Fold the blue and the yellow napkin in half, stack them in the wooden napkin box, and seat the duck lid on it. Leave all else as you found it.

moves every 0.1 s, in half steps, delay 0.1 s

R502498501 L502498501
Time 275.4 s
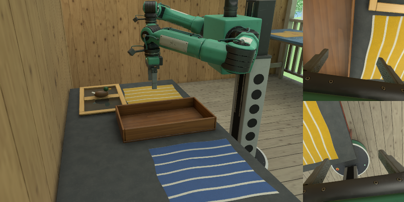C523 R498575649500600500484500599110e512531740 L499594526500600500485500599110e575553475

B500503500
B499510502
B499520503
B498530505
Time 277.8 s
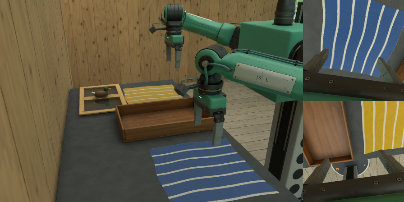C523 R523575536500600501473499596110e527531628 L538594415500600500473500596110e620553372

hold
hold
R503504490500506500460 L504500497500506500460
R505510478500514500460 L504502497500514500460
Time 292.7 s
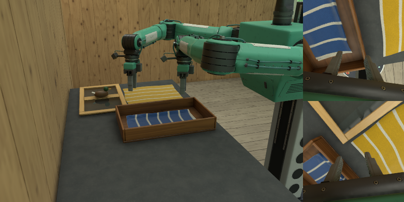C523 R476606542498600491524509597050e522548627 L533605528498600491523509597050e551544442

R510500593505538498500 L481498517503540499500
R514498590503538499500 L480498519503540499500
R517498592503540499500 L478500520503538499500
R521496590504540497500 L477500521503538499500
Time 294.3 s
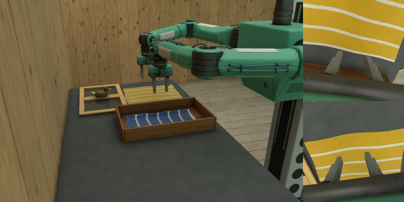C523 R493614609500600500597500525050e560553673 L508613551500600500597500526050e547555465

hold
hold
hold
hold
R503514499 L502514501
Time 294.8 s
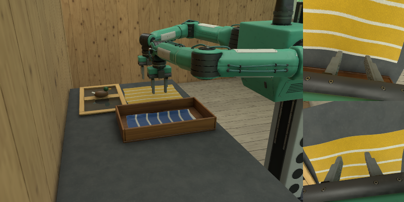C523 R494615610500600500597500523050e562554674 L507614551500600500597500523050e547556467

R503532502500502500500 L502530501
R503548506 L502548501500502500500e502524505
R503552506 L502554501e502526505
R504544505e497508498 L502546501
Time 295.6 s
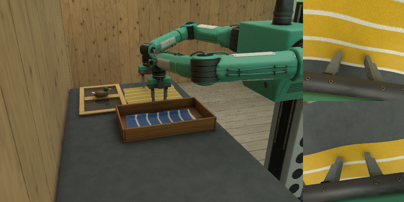C523 R494630612500600500597500522050e561557674 L507628552500600500598500522050e547562469

R501510498500502500490e495502497 L503510499500500500490
R501512498500502500490 L501512498500500500490
R501512498500500500490 L501512498500500500490
R500512500500500500490 L501512498500500500490
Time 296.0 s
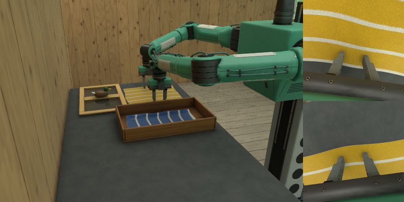C523 R494630612500600500598500521042e561557674 L507629552500600500598500522042e547562469

R500510500500500500490 L498510499500500500490
R502508501500500500490 L498510499500500500490
R502508501500500500490 L501508498500500500490
R502506501500500500490 L503506499500500500490
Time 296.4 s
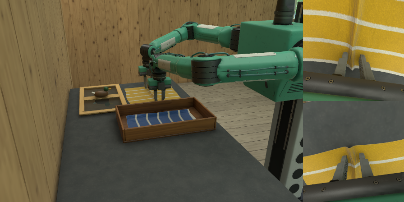C523 R494630612500600501598500522026e561557673 L507629552500600500598500522026e547563469

R503504499500500500490 L501506498500500500490
R503504499500500500491 L501506498500500500492
R503504499500500500492 L501506498500500500493
L503506499500500500495
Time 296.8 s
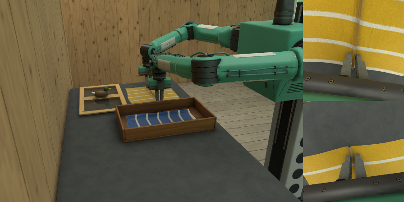C523 R494630612500600501598500521009e561557673 L507629552500600500598500522009e547563469

hold
hold
R503482499 L503482499
R503458499 L503458499
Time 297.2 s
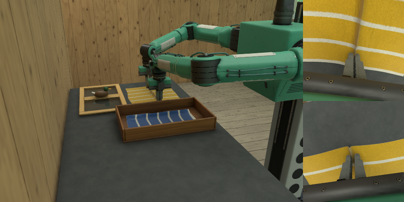C523 R494630612500600501598500521007e561557674 L507629552500600500598500522002e547562469

R502424497497500501494 L503424499
R505402496499498502500 L505402498
R499390490500494500500 L508392493500496500500
R494396483500490500500 L513396489500490500500
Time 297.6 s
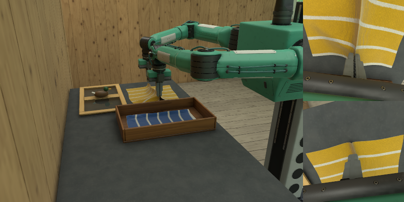C523 R494617611500600500598500522000e563555675 L507616552500600500598500522002e547556468

R494436485 L510436490e503466490
R499476493e490488492 L505476496e501484503
hold
hold
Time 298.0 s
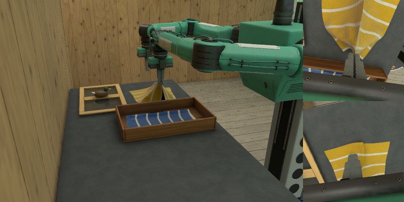C523 R493603609500600500597500526000e561552673 L509602550500600500596500526002e547549466

hold
hold
R506504494500500500540
R509514489500502500540 L503498499
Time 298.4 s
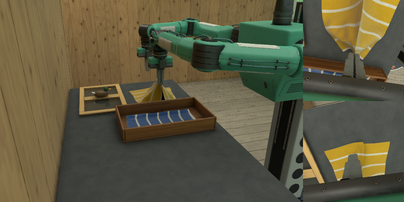C523 R493603609500600500597500526000e561551673 L509602551500600500597500526002e547549466

R512528482500502500540
R513538477500502500540
R513544477500502500535
R512548482
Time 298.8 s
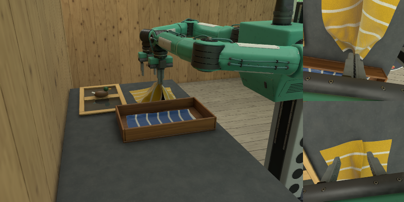C523 R495610605500600500597500525070e560552673 L509602551500600500597500526002e547549467

R510548485500502500500
R510548487
R505546491
R502542497
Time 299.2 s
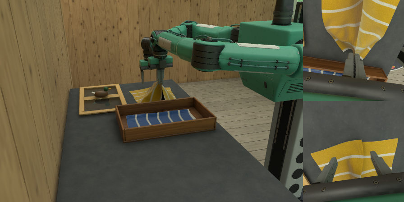C523 R497621603500600500597500524075e559555672 L509602551500600500597500526002e547549467

R503534499
R503526499
R503520499
R501514498502500501485
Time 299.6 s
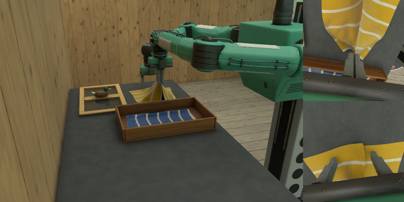C523 R497628603500600500597500524075e558557671 L509602551500600500597500526002e547549467

R501508498
R503502499500500500475
hold
R503496499499500502490
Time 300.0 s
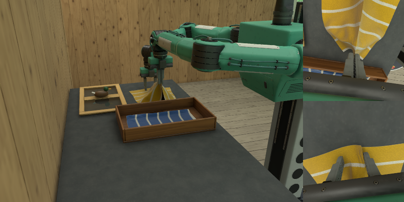C523 R497630603500600500597500524045e557557671 L509602551500600500597500526002e547549467

R501496498500500500490
R501498498500500500490
R501498498500500500490
R503496499500500500490
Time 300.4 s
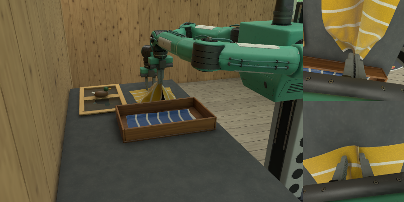C523 R496630603500600500597500524025e557557671 L509602551500600500597500526002e547549467

R503496499500500500490
R503498499500500500490
R503500499500500500492
R503500499500500500495
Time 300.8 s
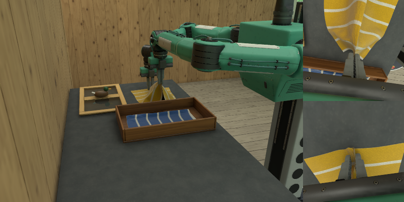C523 R497629603500600500597500524008e557557671 L509602551500600500597500526002e547549467

R501502498
L501498498
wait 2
R501486503500500500490 L503494495
R499466506e505488503 L503488490500502500500
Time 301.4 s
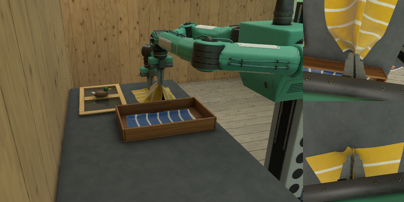C523 R496629603500600500597500524005e557557671 L509602551500600500597500526002e547549467

R501440510e509482505 L505482487
R501412510e509480505 L508476486500502500500
R501398507e507482504 L510474483
R495394502500496500500e496476495 L511468481500498500500
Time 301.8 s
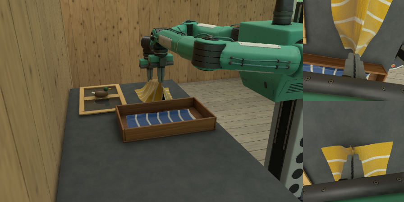C523 R496615605500600500597500524003e560554673 L509598548500600500597500525002e548547464

R485402482500486500500 L520462477500488500500
R477410464502476501500 L530454471500476500500
R474424449502468501500 L535452467500468500500
R470432442502464501500 L539452467500466500500
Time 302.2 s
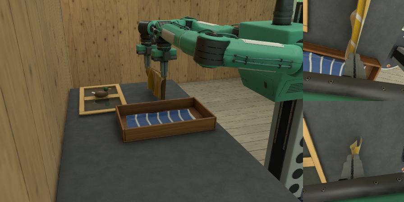C523 R492596600500600500594500535003e556549670 L514590544500600500593500536002e548543459

R470440440500464500500 L540452470500466500500
R470444438500464500500 L538454473498464499500
R472452434500464500500 L537460475498464499500e511468476
R473458433501464503500 L534466476499464497500
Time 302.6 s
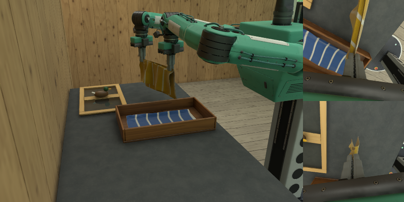C523 R486584588501600500581500558003e546543660 L521581538499600500581501558002e550538452

R475466429501464503500e453472440 L533474477501464498500
R476474427499464502500 L531480481500464500500
R477484426500464500500 L530486483498464499500
R477492426500464500500 L528490486498464499500
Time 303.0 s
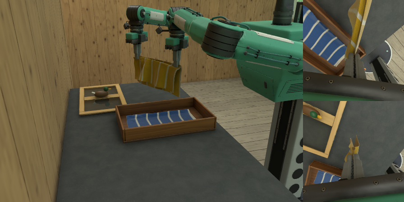C523 R481577573500600500564500577003e536538648 L527576534499600500563500577002e553532446

R481496423501464503500 L526496487501464498500
R484498422501464503500 L526500487501466498500
R486500419499464502500 L523500488500464500500
R487500417499464502500 L522500489498464499500
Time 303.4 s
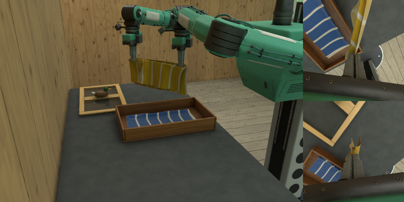C523 R477576557501600501541499591003e528536635 L532575531500600500542500591002e554530442

R490500419499464502500 L518498492499464497500
R493500418499464502500e474494428 L516498493501464498500
R494500416499464502500 L514500492500464500500e507488492
R497500416501464503500 L511500492500466500500e506486494
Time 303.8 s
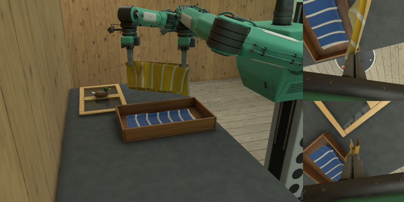C523 R475577540501600500517500599003e522536621 L535575530500600500516500599002e555529440

R501500416501464503500 L508500493500466500500
R503502417499466502500 L506500494501464498500
R504502420499466502500 L504500493499466497500
R504500427499468502500 L501500494498470499500
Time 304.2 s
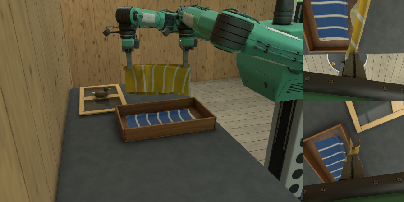C523 R475577523500600500491500600003e519534606 L535575528500600500491500600002e557526439

R506498444499476502500 L502500497500476500500
R505500462499484502500 L501500498500484500500
R502500480 L502500501501492498500
hold
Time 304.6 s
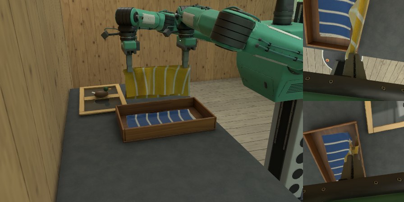C523 R476577513500600500476500597003e517535596 L535575527500600499476501597002e557524438

R500498500500500500500
hold
hold
hold
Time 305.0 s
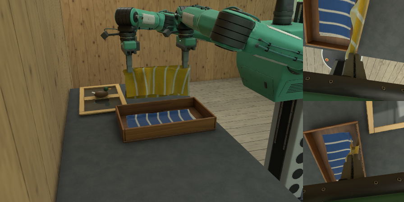C523 R476577512500600500475500597003e517535595 L535575527500600500475500597002e557525438

R500500500
hold
hold
hold
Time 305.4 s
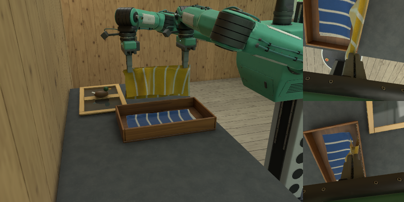C523 R476577512500600500475500597003e517535595 L535575527500600500475500597002e557525438

hold
hold
R501514494499498502500 L503514502500498500500
R502532488499494502500 L502532501500494500500
R503556483500492500500 L502556501501492498500
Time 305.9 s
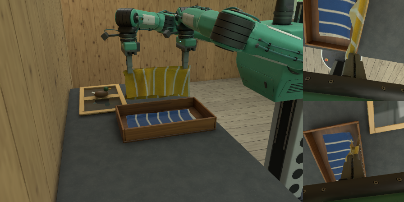C523 R477578511500600500474500596003e517535595 L535577527500600499473500596002e557525438

R501572482502494501500 L502572497503494499500
R503580479503496502500 L505578487e496540479
R507576472505500503500 L511574476506500501500e503540463
R511564465507502504500 L516564463511502501500
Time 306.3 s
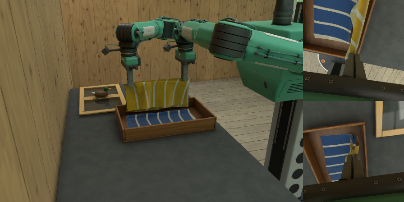C523 R477593507500600502470498595003e516542592 L535591525499600501470499595002e556531436

R513554457509502505500 L519556453511504501500
R513550452510502506500 L519550449511504501500
R511550451511504504500 L518550451512502502500
R510550453511504504500 L518552451512502502500
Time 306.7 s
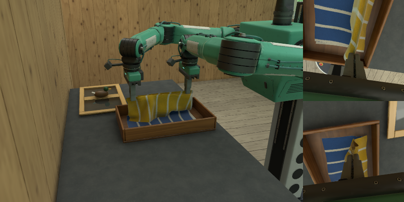C523 R480604498498600509471491595003e515546582 L537603516497600508471491595002e559539424

R512550454510502506500 L518550451512504502500
R511550456510502506500 L518550451512504502500
R509548455510502506500 L518550451511504501500e542540436
R511548456511504504500 L517550452511504501500e544538442
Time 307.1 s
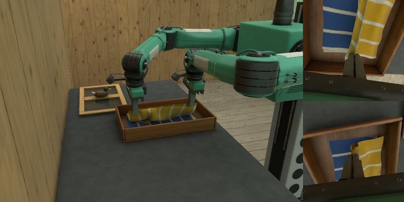C523 R482615489496599517473483595003e517551568 L540613505495598517472483595002e567548409

R511548456511504504500 L516548454511504501500e547540439
R509542464509502505500 L516542459511504501500e544540449
R508532470507500504500 L515534469508502502500e536528460
R503520483 L511524481504502500500
